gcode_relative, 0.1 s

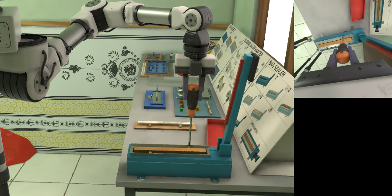R 704 -19 1061, 0 0 -100, 95 -31 0, 31. Base. Camera 311 -921 1423, 25 90 -36, 96 -27 1

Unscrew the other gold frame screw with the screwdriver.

G91 G1 X0.0 Y-0.6 Z0.1 A0.0 B0.0 C-12.5 S21.7
